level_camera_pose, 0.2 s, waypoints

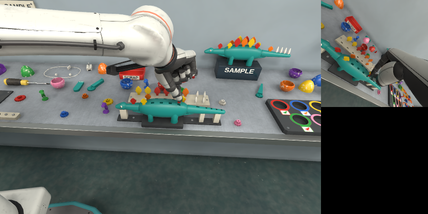R 61 360 484, 34 94 3, 12 -8 99, 0, tips 21 59 176, 23 78 178, 9 63 89, -15 61 80, -31 60 72. Base. Camera 491, 0 65 76, 100 -1 0
R515590371534594503512492599000t500500500i500500500m500500500r500500500l500500500 B500500500

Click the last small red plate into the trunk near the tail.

R515590371534594505512491599000t508544477i510453473m500501500l501500500
